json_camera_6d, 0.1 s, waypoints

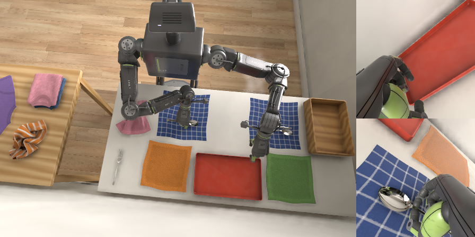R 44 26 1160, 0 28 96, -15 95 -28, 0, tips 19 36 106, 20 53 108, 6 45 64, -10 42 58, -22 41 52. L 369 165 1001, 1 29 96, 10 -95 29, 24, tips 17 -20 106, 16 -74 108, 6 -44 74, -10 -40 66, -21 -39 59. Base. Camera 1125, 0 -29 -96
{"right": {"position": [0.044, 0.026, 1.160], "rotation": [0.989, 0.144, -0.041, -0.149, 0.948, -0.280], "gripper": 0.000, "thumb": [0.019, 0.036, 0.106], "index": [0.020, 0.053, 0.108], "middle": [0.006, 0.045, 0.064], "ring": [-0.010, 0.042, 0.058], "little": [-0.022, 0.041, 0.052]}, "left": {"position": [0.369, 0.165, 1.001], "rotation": [-0.995, -0.094, 0.036, 0.100, -0.953, 0.287], "gripper": 0.024, "thumb": [0.017, -0.020, 0.106], "index": [0.016, -0.074, 0.108], "middle": [0.006, -0.044, 0.074], "ring": [-0.010, -0.040, 0.066], "little": [-0.021, -0.039, 0.059]}, "base": [0.000, 0.000, 0.000]}

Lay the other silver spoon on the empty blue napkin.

{"right": {"position": [0.044, 0.025, 1.160], "rotation": [0.989, 0.143, -0.041, -0.149, 0.948, -0.280], "gripper": 0.000, "thumb": [0.019, 0.036, 0.107], "index": [0.020, 0.052, 0.108], "middle": [0.006, 0.045, 0.064], "ring": [-0.011, 0.042, 0.057], "little": [-0.021, 0.040, 0.052]}, "left": {"position": [0.369, 0.165, 1.000], "rotation": [-0.995, -0.094, 0.043, 0.102, -0.953, 0.285], "gripper": 0.024, "thumb": [0.017, -0.020, 0.106], "index": [0.016, -0.074, 0.108], "middle": [0.006, -0.044, 0.074], "ring": [-0.010, -0.041, 0.066], "little": [-0.021, -0.039, 0.059]}, "base": [0.000, 0.000, 0.000]}
